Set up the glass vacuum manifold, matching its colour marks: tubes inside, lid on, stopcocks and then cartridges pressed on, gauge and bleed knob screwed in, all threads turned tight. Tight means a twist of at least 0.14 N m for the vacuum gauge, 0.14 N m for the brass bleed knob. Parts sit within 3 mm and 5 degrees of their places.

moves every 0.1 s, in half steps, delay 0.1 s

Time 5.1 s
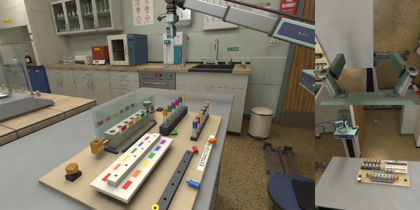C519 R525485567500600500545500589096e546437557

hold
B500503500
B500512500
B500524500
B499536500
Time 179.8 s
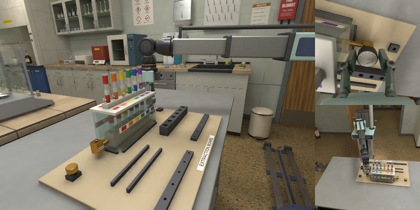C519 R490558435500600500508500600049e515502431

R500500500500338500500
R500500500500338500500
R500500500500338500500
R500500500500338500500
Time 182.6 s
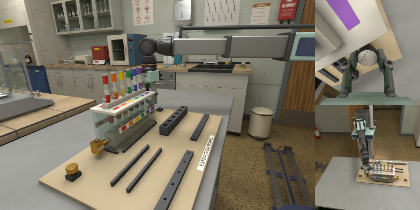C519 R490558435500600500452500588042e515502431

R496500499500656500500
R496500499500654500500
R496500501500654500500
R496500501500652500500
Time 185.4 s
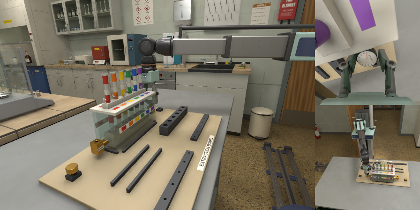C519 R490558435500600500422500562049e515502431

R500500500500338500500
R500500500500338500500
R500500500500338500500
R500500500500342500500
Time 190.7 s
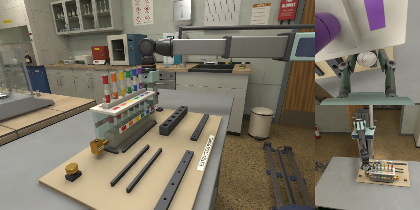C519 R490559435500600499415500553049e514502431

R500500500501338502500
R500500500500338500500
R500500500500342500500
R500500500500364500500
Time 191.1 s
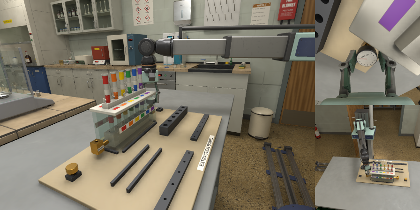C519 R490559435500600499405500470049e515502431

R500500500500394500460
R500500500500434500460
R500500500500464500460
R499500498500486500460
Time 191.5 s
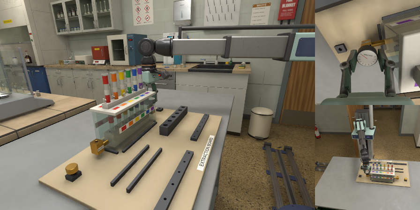C519 R490558435500600500441500419042e514502432

R500500500500500500490
R500500500500528500490
R500500500500562500490
R500500500500598500500
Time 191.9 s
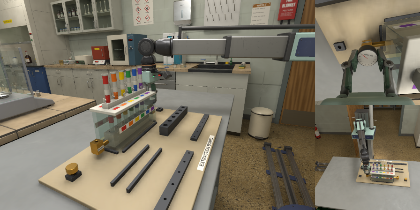C519 R490558435500600500443500418041e514502431

R499500498500626500500
R499500498500642500500
R499500498500650500500
R499500498500654500500
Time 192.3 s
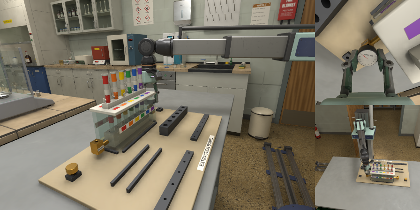C519 R490559436500600499407500463041e515502432

R498500499500656500500
R498500499500656500500
R498500499500654500500
R498500499500654500500
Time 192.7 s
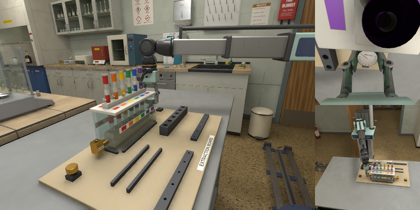C519 R490559436500600500410500543041e515503432

R496500499500654500500
R496500499500656500500
R496500499500656500500
R496500499500656500500
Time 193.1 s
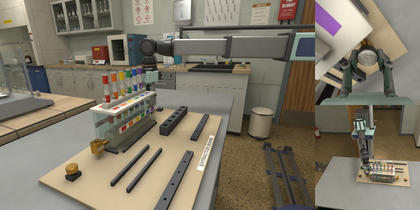C519 R490559435500600500471500596041e515503431

R496500499500656500500
R496500501500654500500
R496500501500652500500
R496500501500642500500
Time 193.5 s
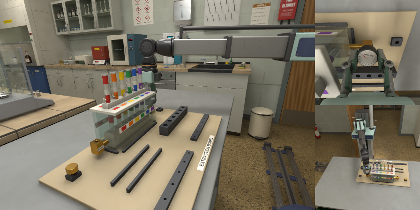C519 R490559435500600500551500586041e515503431

R496500501500624500500
R497500503500592500500
R497500503500560500510
R497500503500532500508
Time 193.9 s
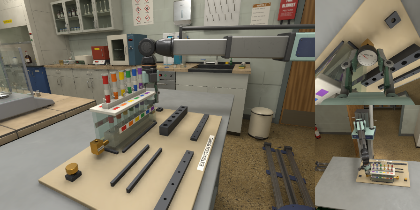C519 R490559435500600500594500534041e515503431

hold
R499500502500506500500
R500500500
hold
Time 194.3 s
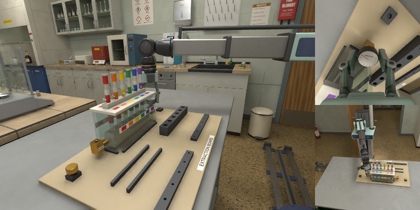C519 R490559435500600500598500520049e514503431

hold
R500500500500468500500
R500500500500434500500
R500500500500394500500
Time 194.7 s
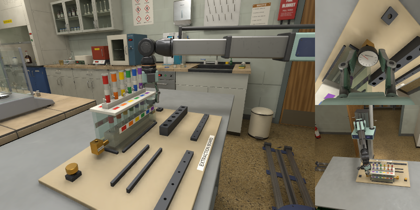C519 R490559435500600500596500527049e514503431

R500500500500368500500
R500500500500352500500
R500500500500344500500
R500500500500340500500
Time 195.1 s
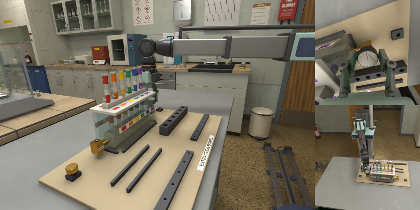C519 R490559435500600500558500582049e515503431

R500500500500338500500
R500500500500338500500
R500500500500338500500
R500500500500338500500
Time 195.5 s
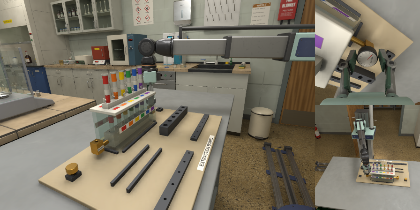C519 R490559435500600500476500597049e515503431

R500500500500338500500
R500500500500338500500
R500500500500338500500
R500500500500338500500
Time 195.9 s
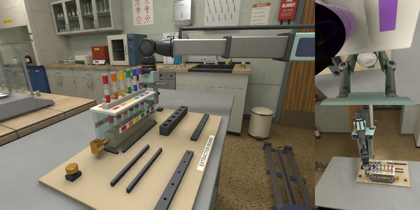C519 R490559435500600500410500544049e515503431

R500500500500338500500
R500500500500338500500
R500500500500342500500
R500500500500364500500
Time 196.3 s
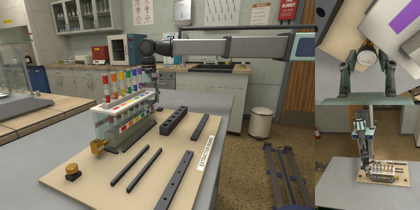C519 R490559435500600499408500460049e514503431

R500500500500394500460
R500500500500432500460
R500500500500464500460
hold
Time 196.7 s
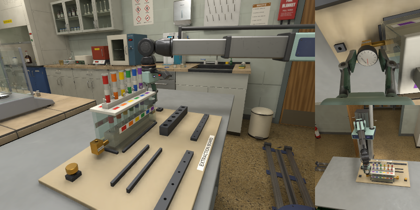C519 R490559435501600500443500418046e514503431

R500500500501496502460
R500500500501500502490
R500500500500506500490
R500500500500530500490
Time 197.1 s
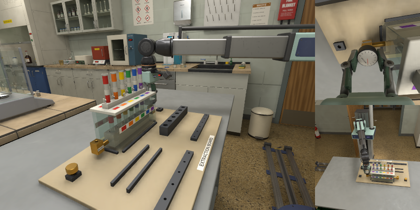C519 R490559435500600500446500416042e514503431

R500500500500562500500
R500500500500598500500
R500500500500626500500
R499500498500642500500
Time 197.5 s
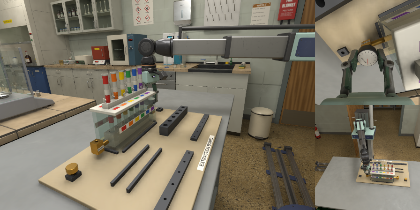C519 R490559435500600500421500439042e514503431

R499500498500650500500
R499500498500654500500
R498500499500654500500
R498500499500654500500
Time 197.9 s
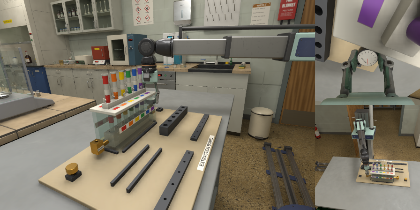C519 R490559436500600500401500513042e515503431

R498500499500654500500
R498500499500656500500
R498500499500656500500
R496500499500656500500
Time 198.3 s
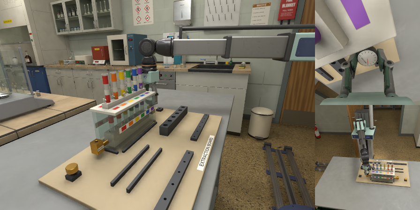C519 R490559435500600500443500582042e515503431

R496500499500656500500
R496500499500654500500
R496500501500654500500
R496500501500654500500
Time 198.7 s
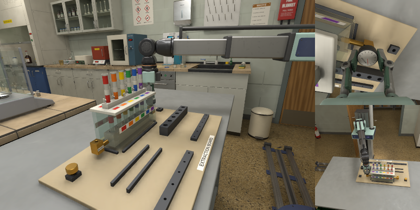C519 R490559435500600500522500598042e515503431

R496500501500654500500
R496500501500642500500
R496500501500624500500
R496500501500594500500
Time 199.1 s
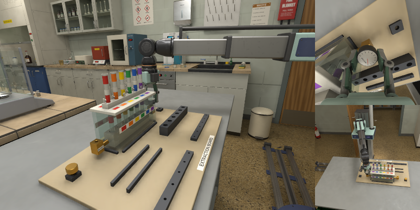C519 R490559435500600500585500553043e515503431

R498498501500564500500
R499498498500536500490
R499498498500520500490
R499498498500512500490
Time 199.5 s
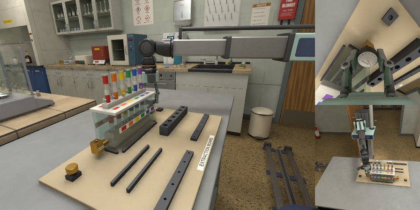C519 R490559436500600500597500524042e515503431

hold
hold
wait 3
R499498498500506500510
R499498498500506500507
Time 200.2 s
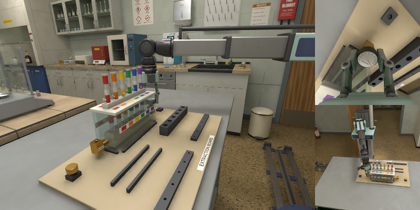C519 R490559436500600500597500523042e515503431

hold
hold
R500490500
R500474500
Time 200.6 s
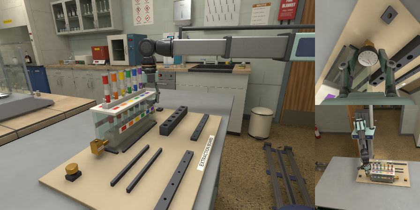C519 R490559435500600500598500520049e515503431

R500442500
R500402500500498500500
R493370498500494500491
R483352490500486500500
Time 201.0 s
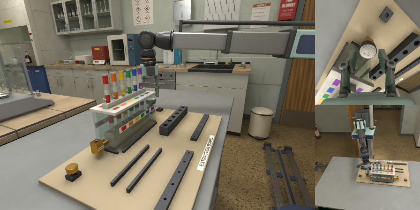C519 R490549435500600500598500521049e515496431

R458356476500480500500
R431374458500474500500
R402402441500470500500
R379432424500468500500
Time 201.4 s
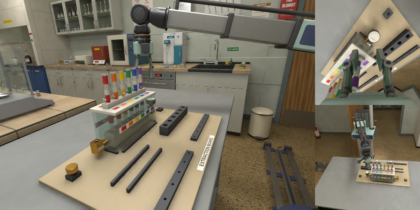C519 R483528431500600500595500531040e509477429

R367462411500466500500
R364486399500466500500
R370504390500466500500
R379518379500468500500
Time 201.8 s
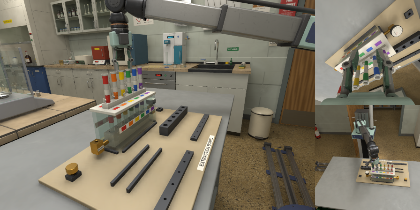C519 R463521418500600500588500547040e490469417

R393526367500468500500
R409532358500468500500
R425534350500466500500
R444534341498466501500
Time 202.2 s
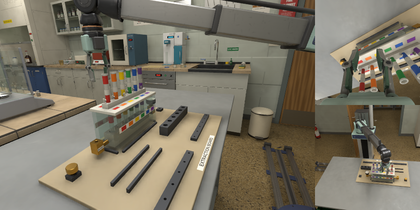C519 R447525397500600500578499562040e473472400

R461540337498466501500
R477544334498468501500
R492554337500468500500
R501564340501466502500
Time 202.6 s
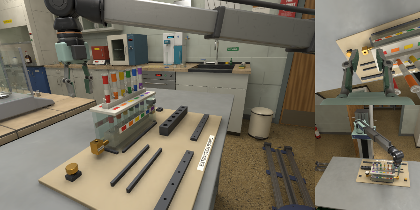C519 R441531372500600500566500575040e465477378

R508582349501466502500
R511600363498466501500
R512614387498468501500
R509622415498470501500
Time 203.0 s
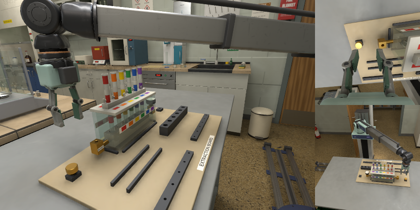C519 R442544349500600500551500586040e466487356

R506610445500474500500
R504588470500480500500
R503556487
R501532496
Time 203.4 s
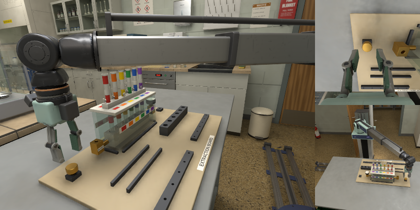C519 R443561340500600500539500592040e467503346

R499512498500496500500
hold
hold
hold
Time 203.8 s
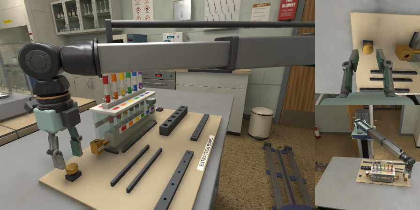C519 R443563339500600500537500593040e467507345

R502506499
R502516501
R502530501
R502540501
R502538499
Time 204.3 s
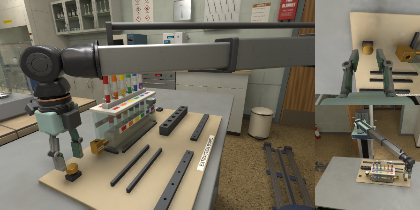C519 R443565339500600500537500593040e467508345

R500528500
R500516500
hold
hold
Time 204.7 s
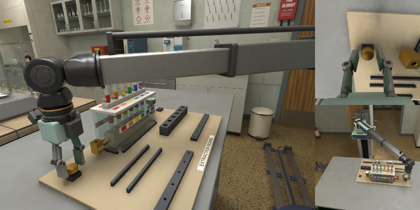C519 R443570339500600500537500593040e467513345

R500500500500500500460
hold
hold
hold
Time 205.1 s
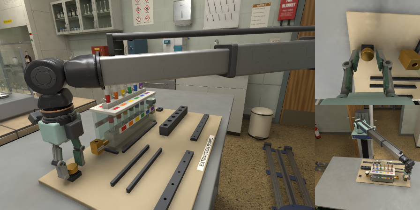C519 R443571339500600500537500593032e467513345

hold
hold
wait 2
R500484500
R500464500
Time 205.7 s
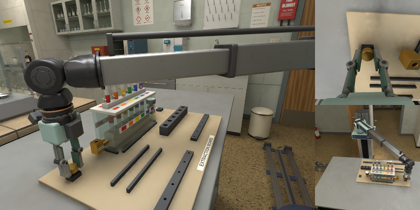C519 R443570339500600500537500593026e467513345

R502440506500490500500
R505422513500476500500
R513418527500452500500
R521422542500428500500
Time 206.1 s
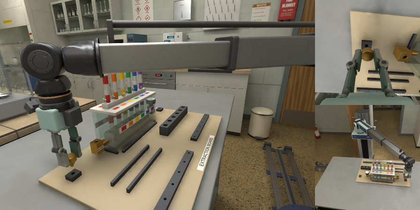C519 R443562341500600500530500595026e468507346

R530436560500408500500
R536454573499398498500
R538474581499396498500
R539492577499400498500
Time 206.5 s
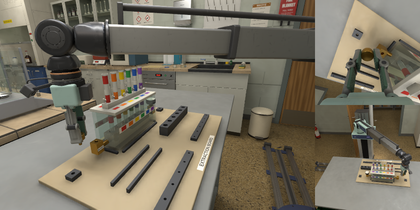C519 R448552350500600500483500599026e472497353

R530510560500420500500
R521520540500442500500
R509520520500466500500
R504512509500482500500
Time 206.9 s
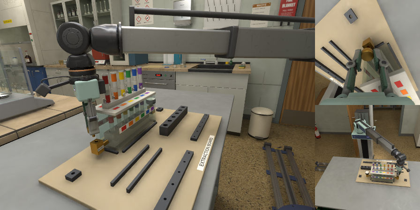C519 R452553359500600500445500583026e477497363

hold
hold
R500500500
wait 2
R500504500
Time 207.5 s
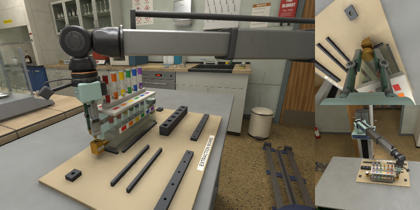C519 R453554360500600500440500580026e477499364

R500510500
R500516500
R500520500
R500520500
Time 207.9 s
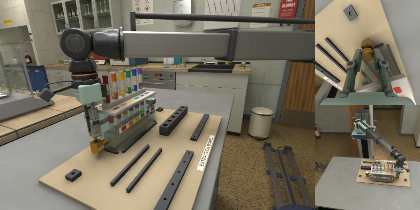C519 R453556360500600500440500580026e477500364

R500518500
R500514500
R500510500500506500500
R500508500500532500500
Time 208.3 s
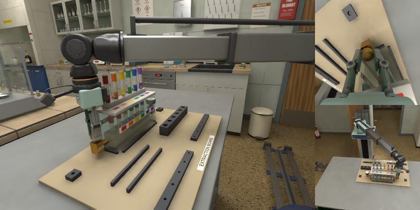C519 R453558360501600500440501580027e477502364

R500506500500566500500
R500506500500604500500
R500506500500634500500
R500506500500652500500
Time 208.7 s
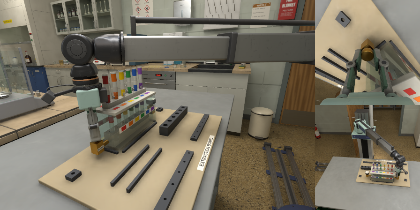C519 R453558360500600500472500596026e477502364

R498506501500660500500
R498506501500664500500
R498506501500666500500
R498506501502666499500
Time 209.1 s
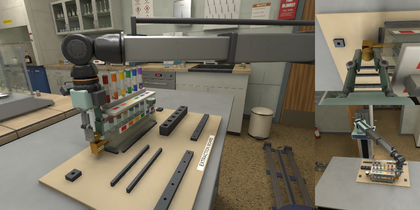C519 R453559359500600499553500585026e477502364

R500506500499666498500
R500506500499666498500
R500506500499666498500
R500506500499666498500
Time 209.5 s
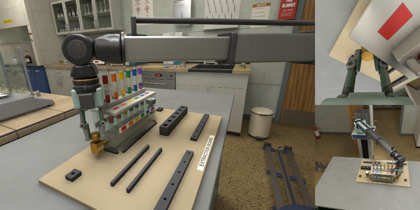C519 R453559359500600499599500513026e477502364

R500506500499662498500
R501506502499650498500
R501506502499632498500
R501506502499600498500
